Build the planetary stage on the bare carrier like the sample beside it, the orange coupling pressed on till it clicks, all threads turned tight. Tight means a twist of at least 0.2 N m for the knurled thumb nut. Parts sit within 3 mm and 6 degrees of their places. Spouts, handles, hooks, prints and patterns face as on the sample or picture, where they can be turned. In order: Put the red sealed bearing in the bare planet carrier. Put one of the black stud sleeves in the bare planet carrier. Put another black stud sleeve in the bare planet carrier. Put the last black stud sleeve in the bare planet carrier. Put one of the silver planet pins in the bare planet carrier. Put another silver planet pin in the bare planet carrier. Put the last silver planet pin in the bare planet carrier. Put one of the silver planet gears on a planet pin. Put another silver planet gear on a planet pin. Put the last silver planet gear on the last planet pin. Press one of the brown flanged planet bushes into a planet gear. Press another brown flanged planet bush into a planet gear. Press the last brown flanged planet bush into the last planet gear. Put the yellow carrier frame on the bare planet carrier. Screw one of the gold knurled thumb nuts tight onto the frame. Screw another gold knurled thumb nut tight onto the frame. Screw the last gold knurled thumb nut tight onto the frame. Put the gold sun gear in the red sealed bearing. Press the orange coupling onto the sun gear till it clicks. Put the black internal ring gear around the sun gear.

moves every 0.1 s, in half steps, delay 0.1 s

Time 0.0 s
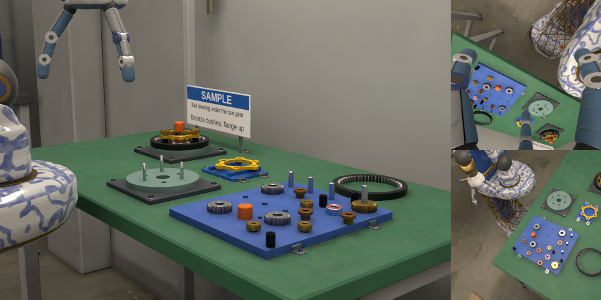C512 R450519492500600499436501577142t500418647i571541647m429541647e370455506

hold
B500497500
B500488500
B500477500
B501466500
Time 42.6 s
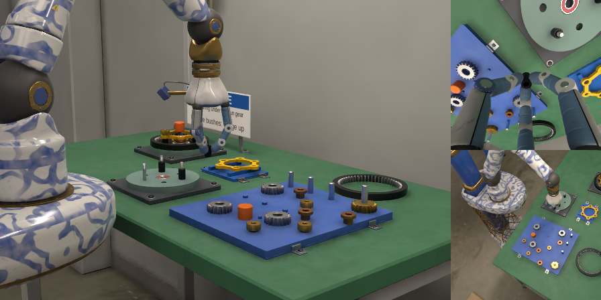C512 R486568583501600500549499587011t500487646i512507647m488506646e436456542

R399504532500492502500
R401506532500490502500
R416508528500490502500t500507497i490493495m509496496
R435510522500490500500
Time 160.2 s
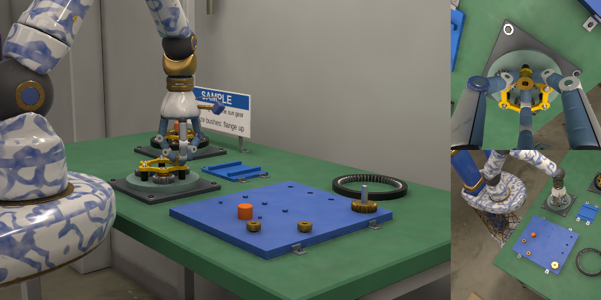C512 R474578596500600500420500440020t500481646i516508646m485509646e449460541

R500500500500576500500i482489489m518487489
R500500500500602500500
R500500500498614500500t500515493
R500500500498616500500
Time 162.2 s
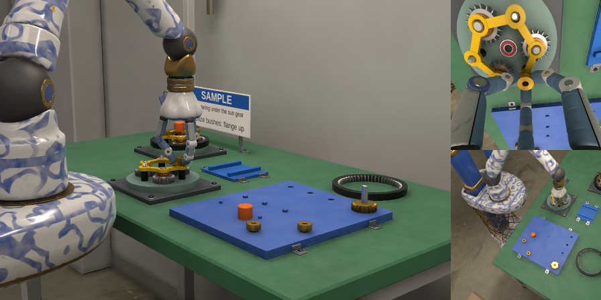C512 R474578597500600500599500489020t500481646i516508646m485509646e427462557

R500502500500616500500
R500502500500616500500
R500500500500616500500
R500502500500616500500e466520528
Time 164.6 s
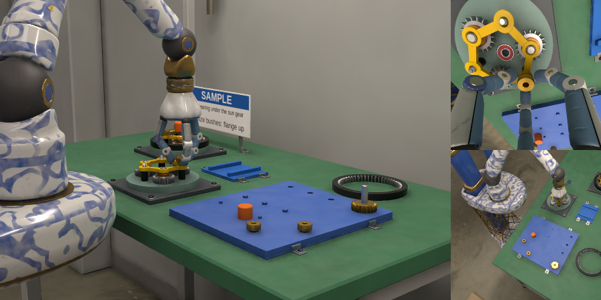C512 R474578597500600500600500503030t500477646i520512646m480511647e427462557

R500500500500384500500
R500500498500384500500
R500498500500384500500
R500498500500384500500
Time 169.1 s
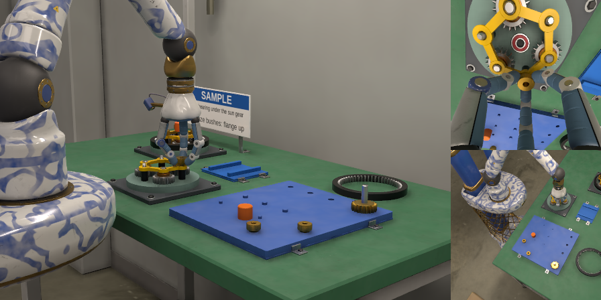C512 R474578596500600500597500526020t500482646i516509646m485509646e429461556

R500500502500616500500
R500500502500616500500
R500500502500616500500
R500500502500616500500
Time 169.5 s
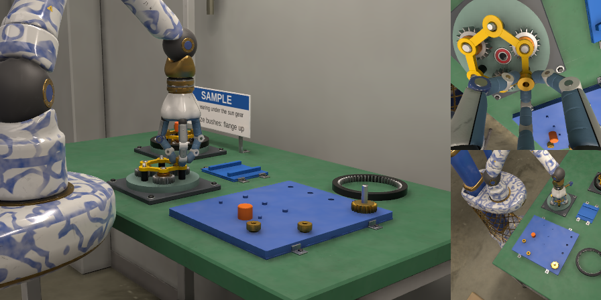C512 R474578596500600500589500455020t500482646i516509646m485509646e424463559

R500500502500616500500
R502500502500616500500e466518528
R502500502500616500500
R502500500500608500500
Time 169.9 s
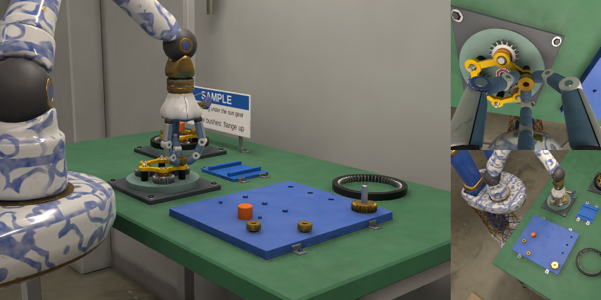C512 R474578597500600500527500404020t500482646i516509646m485509646e418466564

R502500500500570500500
hold
hold
hold
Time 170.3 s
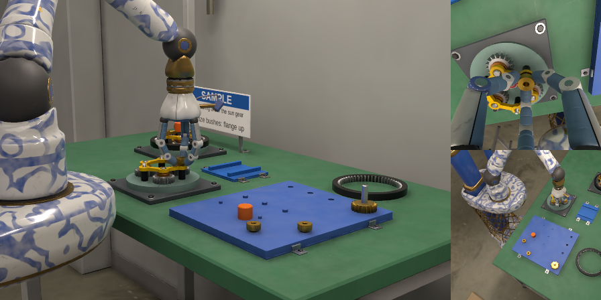C512 R473578597500600500485500401020t500482646i516509646m485509646e414468567

R502498500500494500500t500508497i490494495m511494495
R502498500500486500500t500499500i499500500m501500500
R502500500500470500500i501500500m499500500
R502500500500452500500t500499500i501500500m499501500
R500500500500424500500t500498499i502500499m499501499
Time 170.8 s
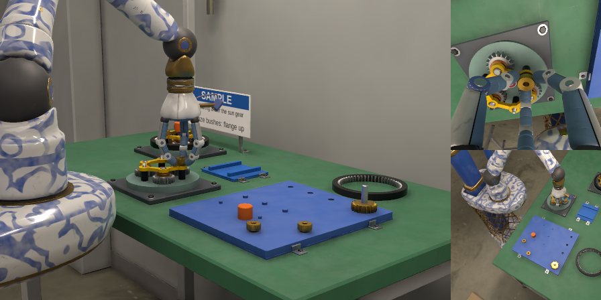C512 R474578597500600500495500400023t500480647i516511647m483510647e415468566

R500500500500398500500t500497499i502501499
R500500498500386500500t500497500i503501500m499502499
R500500500500384500500
R500500500500384500500i501500500m499501500
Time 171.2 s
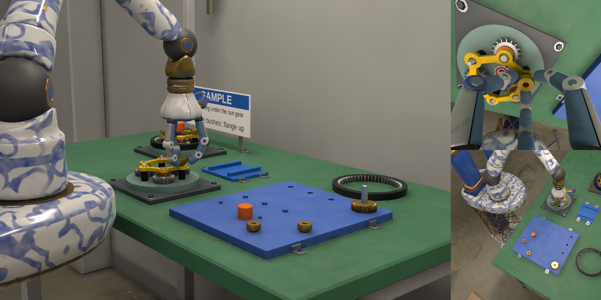C512 R474578597500600500558500418028t500478646i519512646m481511647e421465563

R500498500500384500500m498501500
R500498498502384500500e523490481
R500500500502384500500i501500500m499500500
R498500500500384500500t500499500
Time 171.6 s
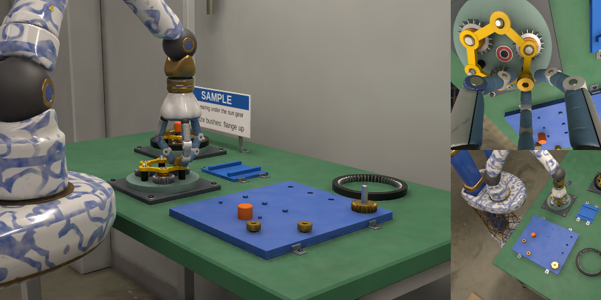C512 R474578597500600500600500498030t500477646i520512646m480512646e427462557

R500498500500384500500
R500498500500384500500
R500500500500384500500
R500500500500384500500
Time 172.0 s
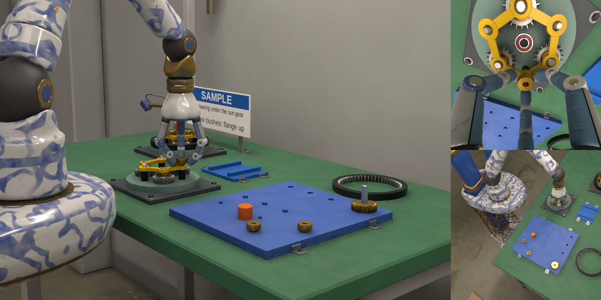C512 R474578597501600500568500573032t500476646i521512646m479512646e433460553

R500500500500384500500
R500500500500384500500
R500500500500384500500
R500500500500384500500
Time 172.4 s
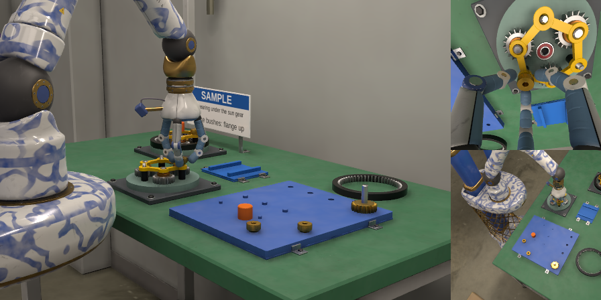C512 R474578597501600500492500600032t500476646i521512646m479512646e438460549

R500498500500386500500
R500498500500386500500e518500488
R500500498500384500500
R498500500500384500500
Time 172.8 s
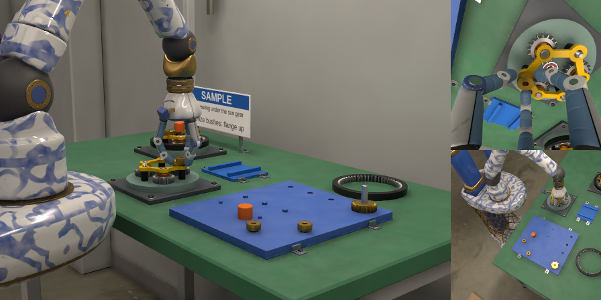C512 R474578597501600500428500569032t500476646i521512646m479512646e441460547

R500500500500384500500
R500500500500384500500
R500500498500384500500
R500500498500384500500
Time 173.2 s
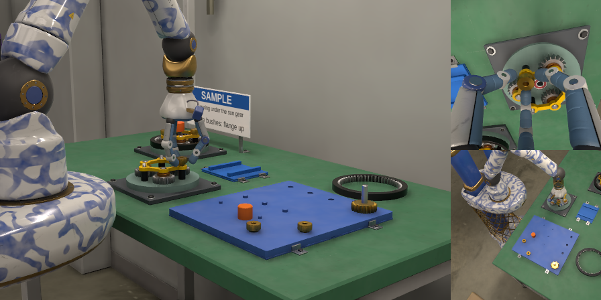C512 R474578597501600500400501493032t500476646i521512646m479512646e446460544

R498500500500392500500
R500498500500430500500
hold
R500500500
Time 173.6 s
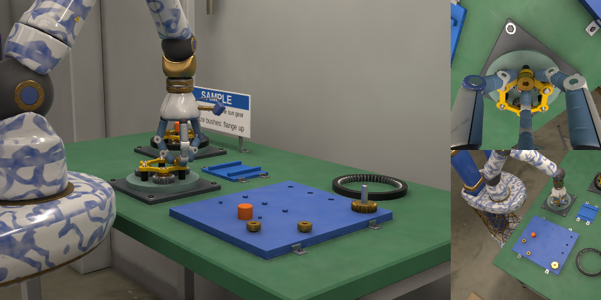C512 R474578597501600500429500430032t500476646i521512646m479512646e451461541

hold
Rt500502500i498499500m502499500
R500500500500504502500t500504500i496498500m504498500
R500500500500510502500t500504500m504498500
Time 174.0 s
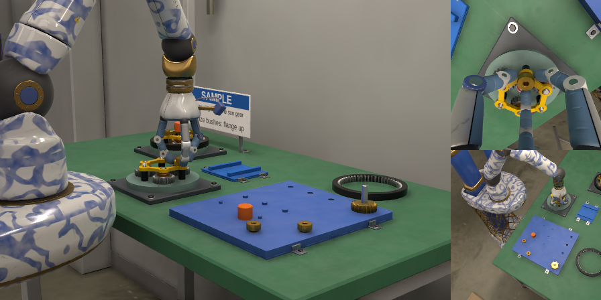C512 R474578597501600500430500429030t500477646i520511646m480511646e451461541

R500500500500524500500t500504500i496498500m504498500
R500498500500538500500t500502500i500501500m504498500
R500500500500568500500t500499500i501501500m504497500e478496513
R500500500500598500500t500506498i492496497m506496497
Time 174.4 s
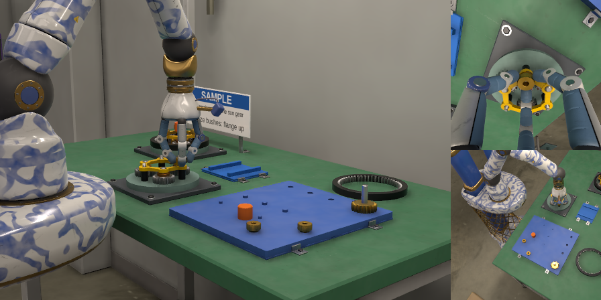C512 R474578597500600500416500445024t500480647i518510647m484510647e450461541

R500500500500614500500t500512495i486492493m512491492
R500500498498616500500t500517492i480488489m518488488
R500498498498616500500
R500498498498616500500t500516492m517488489
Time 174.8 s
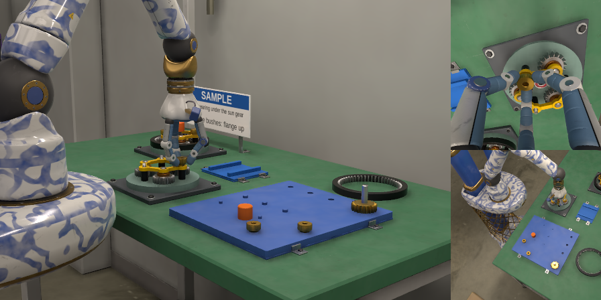C512 R474579597500600500402500522020t500481646i515509646m486509646e445460545

R500498498500616500500
R500498498500616500500i483489490m517487489
R500498498500616500500
R498498498498616500500
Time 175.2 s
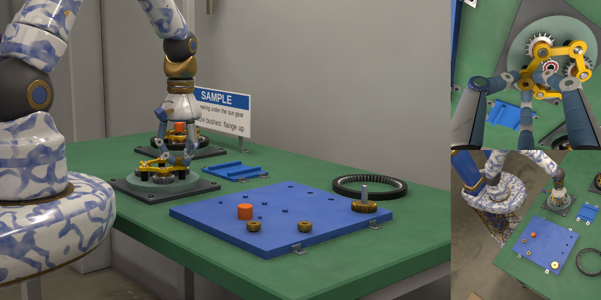C512 R474579597500600500451500587020t500481646i515509646m486509646e441460548

R498498500498616500500
R498498500500616500500e471502521
R498498498500616500500
R498498500500616500500
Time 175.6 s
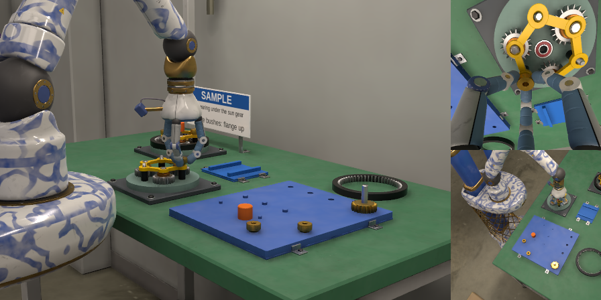C512 R474579597500600500531500595020t500481646i515510646m486509646e435460551

R498498500500616500500
R498498500500616500500
R498498500500616500500
R498498500500616500500
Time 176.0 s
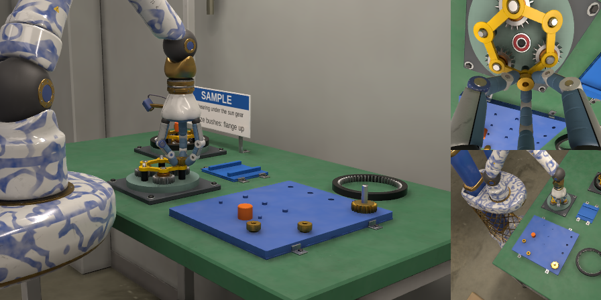C512 R474579597500600500591500541020t500481646i515510646m486509646e430461555

R498498500500616500500
R498498502500616500500i484487489m517486488e469512524
R500498502500616500500
R500498502500616500500
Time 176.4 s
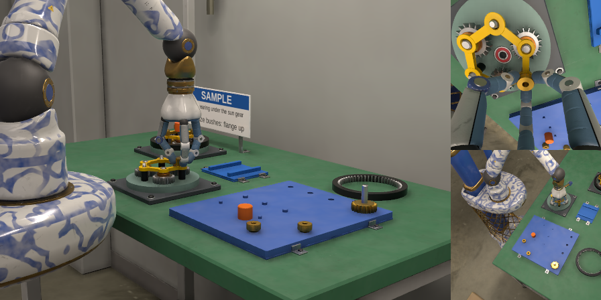C512 R474579596500600500592500460020t500481646i515509646m486509646e425463559

R500498502500616500500
R500498502500616500500
R500498502500616500500
R500498502500608500500
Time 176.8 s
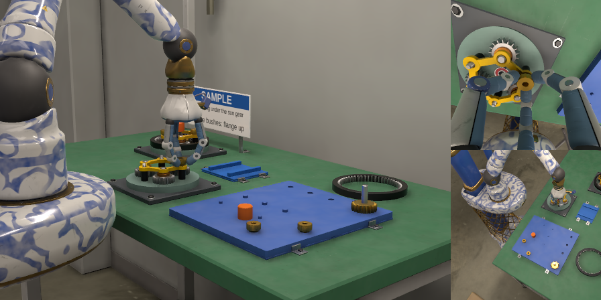C512 R474579596500600500532500405020t500481646i515509646m485509646e419466564

R502498502500570500500
hold
R502498502i484488490m516485488
hold
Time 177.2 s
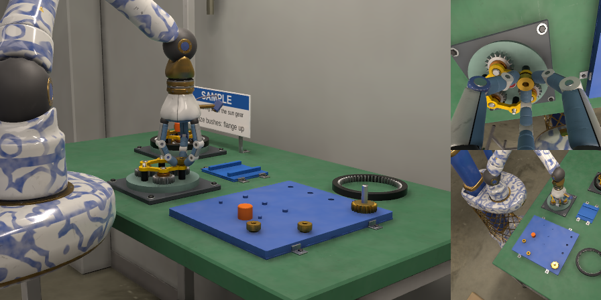C512 R473579596500600500490500400020t500481646i516509646m485509646e415468567

R500500500500500500500
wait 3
R500500500500500500500
hold
hold
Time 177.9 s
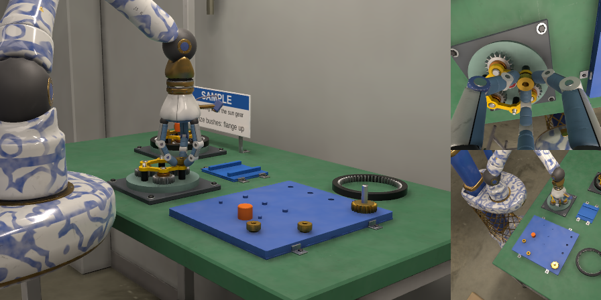C512 R473579596500600500490500401020t500481646i516509646m486508646e415468567

hold
Rt500515493i485488491m516488490
R502498502500494500500t500507497i493494496m507493496
R504496502500486500500t500499500i499500500m500499500
R504496502500470500500i501500500m499500500
R502496502500450500500t500498500i502500500m499500499
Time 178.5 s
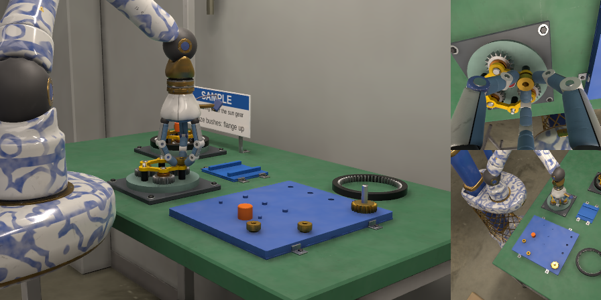C512 R474579596500600500497500400023t500480646i516511646m483509647e416468566

R500498502500422500500t500498500i502500500m500501499
R500498500500400500500i502500500m500501499
R502500500500388500500
R500500500500384500500
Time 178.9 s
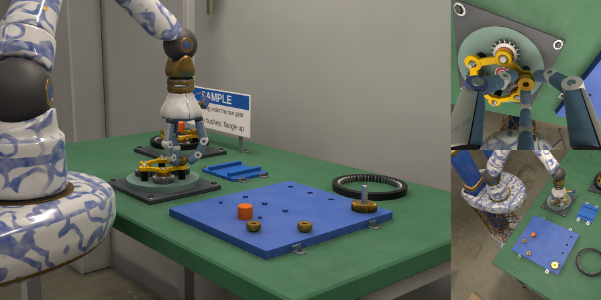C512 R474578597500600500553500415027t500478647i518511646m481510646e420465563

R500500500502384500500
R500498500502384500500
R500498500500384500500
R500500500500384500500
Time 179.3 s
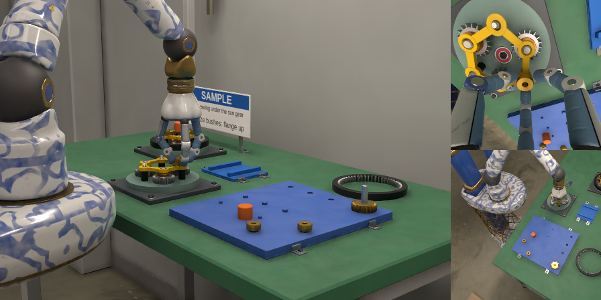C512 R474578597500600500598500482028t500478647i519511646m481511646e426462558

R500500500500384500500m499501500
R500500498500384500500e520494484
R498500498500384500500t500499500i501501500
R498498500500384500500m499500500
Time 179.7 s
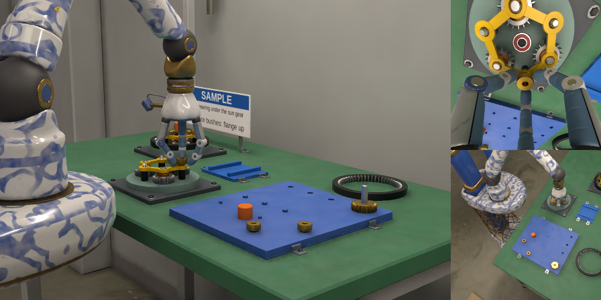C512 R474579597501600500572500569029t500477647i519511646m481511646e432460554

R500498500500384500500m499500500
R500500500500384502500
R500500500500384502500
R502500500500384500500
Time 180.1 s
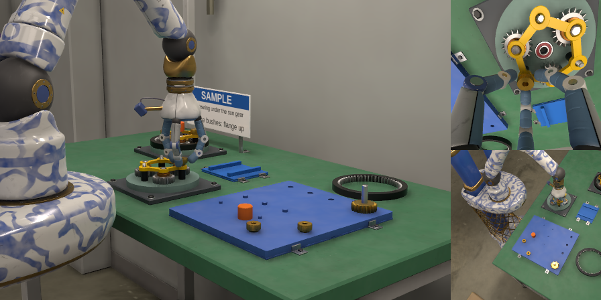C512 R474578597500600500497500600030t500477647i520511646m480511646e438460550

R500500500500384500500i501500500
R500500500500384500500
R500500500500384500500e518500486
R500500500502384500500
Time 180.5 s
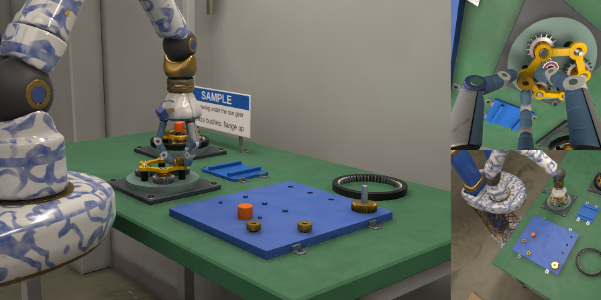C512 R474578597501600500424501565031t500477647i521511646m480511646e442460547

R498500500500384500500
R500498498500384500500
R500498500500384500500
R500500500500386500500
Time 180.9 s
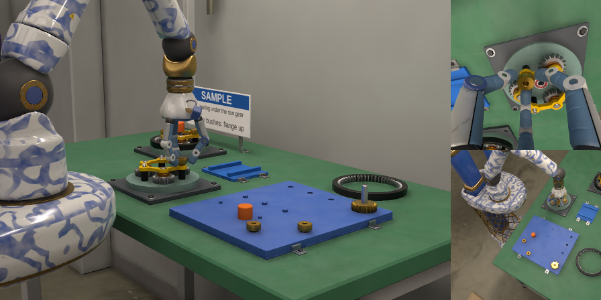C512 R474578597501600500400501498031t500477647i521511646m480511646e446460544

R500500500500386500500
R500500500500392502500
R500500500502430502500
R500500500502472500500
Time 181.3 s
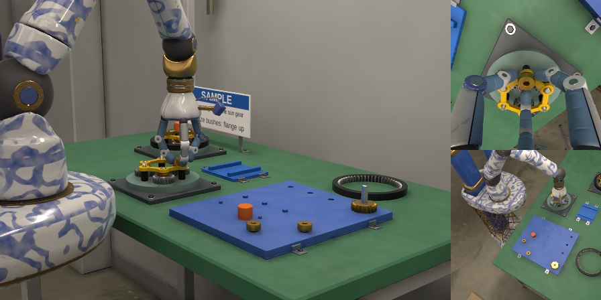C512 R474578597500600500433500426031t500477647i521511646m480511646e452462540

hold
hold
R500500500500506500500t500503500i498499500m502499500e493498505
R500500500500512500500t500505500i496498500m503498500e491498507
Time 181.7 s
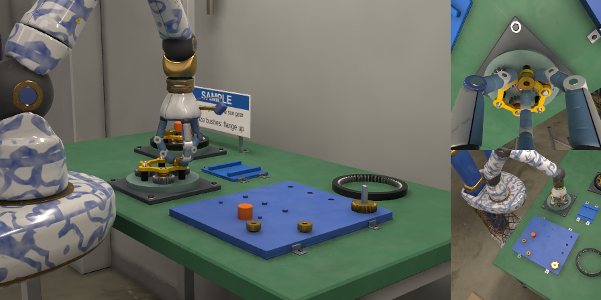C512 R474578597500600500434500425031t500477647i521511646m480511646e452462540

R500498500500524500500t500505500m503498500
R500498498500538500500t500505500i496498500m504498500
R500500498500568500500t500499500i500501500
R500500500498598500500t500502499i498500499m501500500
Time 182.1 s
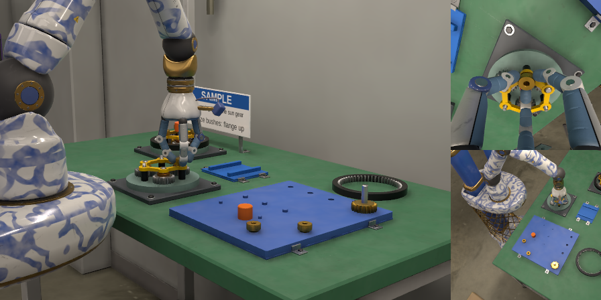C512 R474578597500600500419501441023t500481647i518510647m483510646e450461541

R500500500498614500500t500508496i491495495m507496496
R500500500500616500500t500515494i483491492m514491492
R500500500500616500500t500517492i479489489m518488489
R500498500500616500500i480489489
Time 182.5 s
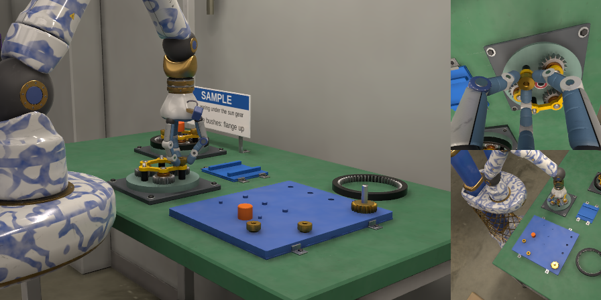C512 R474579597500600500401500517020t500482646i517509646m485509646e446460544

R498498500500616500500
R498498500500616500500
R498498500500616500500i481489489
R500498500500616500500
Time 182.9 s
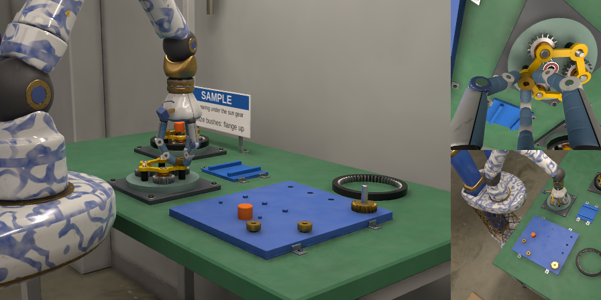C512 R474579597500600500455500589020t500482646i516509646m485509646e440460548

R500498502500616500500e471502521
R500498502500616500500
R500498502500616500500
R500498502500616500500
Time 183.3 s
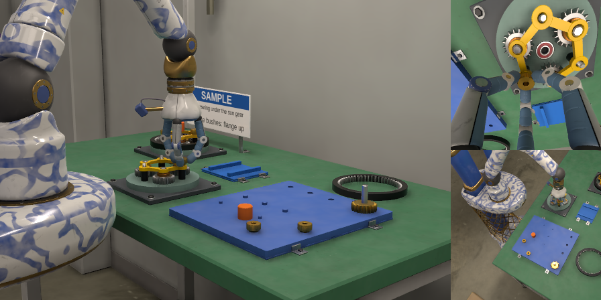C512 R474579597500600500526500597020t500482646i516509646m485508646e436460551

R500498502500616500500
R500498502500616500500
R500498502500616500500
R500498502500616500500
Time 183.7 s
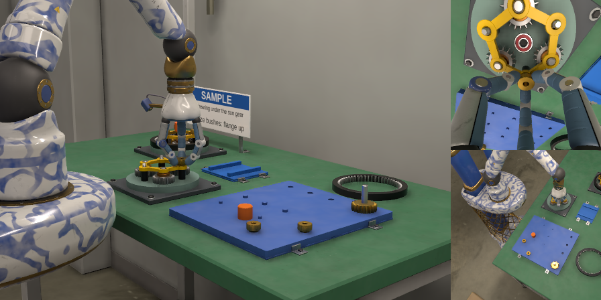C512 R474579597500600500593500536020t500482646i516509646m484508646e430461555

R502498502500616500500
R502498502500616500500e469510524
R502498502500616498500i483488490
R502498502500616498500
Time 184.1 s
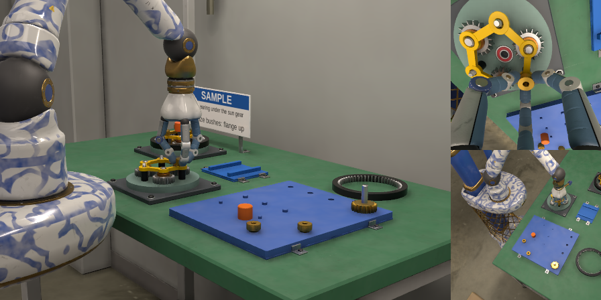C512 R474579597500600500594500465020t500482646i516509646m484508646e426462559

R502498502500616500500
R502498502500616500500
R502498500500616500500
R502498500500608500500
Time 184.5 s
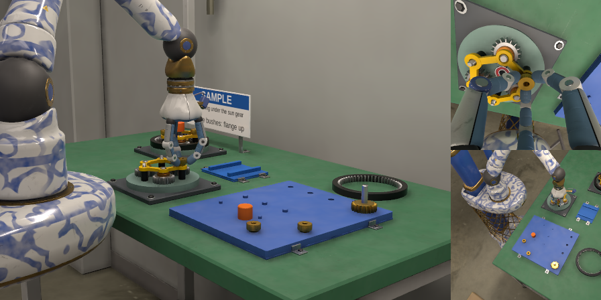C512 R474579597500600500537500407020t500483646i516509646m484509646e420465563

R502498500500570500500
R502498500498528500500
hold
hold
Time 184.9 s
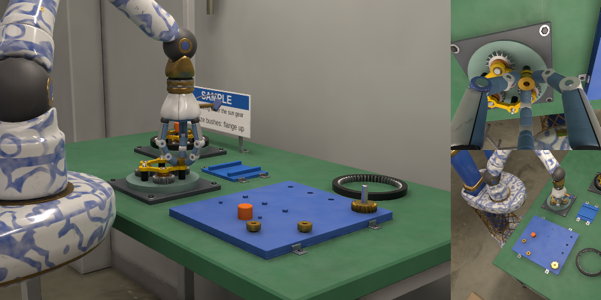C512 R474579597500600500495500400020t500483646i516509646m484509646e416467566

R502498500500494498500t500512494i486491492m514491492
R502498500500486500500t500504498i495497498m505497498
R502498498500470500500t500499500i501500500m499500500
R502498498500450500500t500499500i501500500m499501500
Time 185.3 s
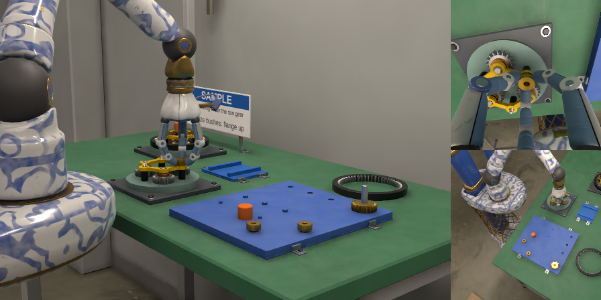C512 R474579597500600500501500400022t500482646i516510646m483509646e416467566

R502498498500422500500t500498500i502500500m500501500
R502500498500398500500t500498500i502500500m500502500
R500500498500386500500t500497500i503501500m499502500e525486479
R500500498500384500500i502501500m499502499
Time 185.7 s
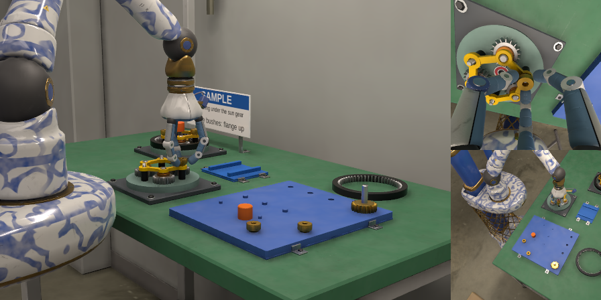C512 R474578597500600500557500418026t500479647i518511647m481511647e420465563

R498500500500384500500m499500499
R500500500500384500500t500499500m499500500
R500498500500386502500
R500498500500386502500
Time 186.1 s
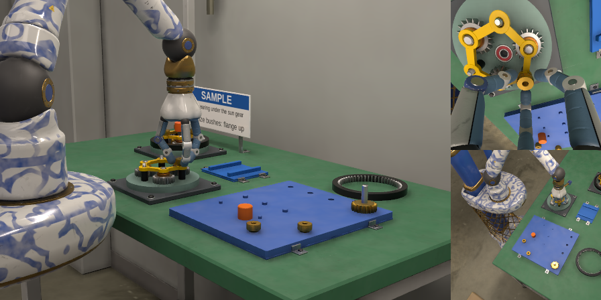C512 R474579597500600500600500497030t500477647i520511647m480511646e427462557

R500498500500384500500
R500500498500384500500
R500500500500384500500
R500500500500386502500
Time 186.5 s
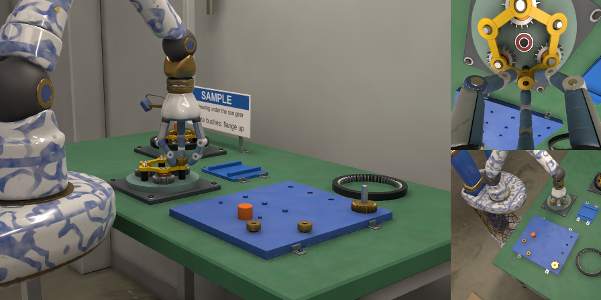C512 R474578596501600500576500565030t500477647i520511647m480512646e431461554

R500500500500386502500e520498486
R500500500500384500500
R498500500502384500500
R500498500502386500500
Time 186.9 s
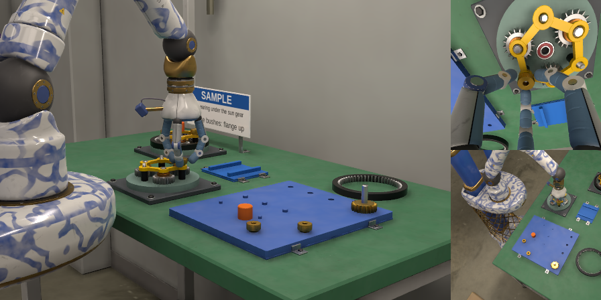C512 R474579597501600500504500600030t500477647i520511647m480512646e436460551

R500498500500386500500
R500500500500384500500
R500500500500384500500
R500500500500384500500
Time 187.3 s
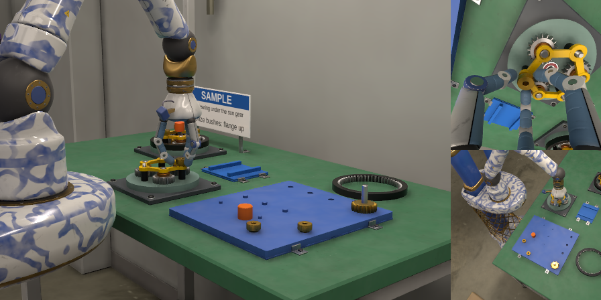C512 R474578597500600500429500570030t500477647i520511647m480511646e441460547

R500500500500384500500
R500500500500386500500e520502488
R500500498500386500500
R498500500500384500500
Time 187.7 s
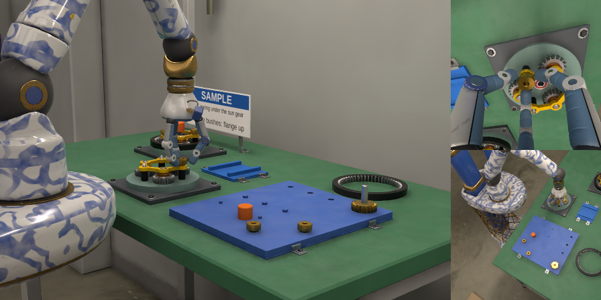C512 R474578597500600500400500496030t500477647i520511647m480511646e446460544

R500500500500384500500
R500498500502392500500i501500500
R500498498502432502500
R500500498500474500500
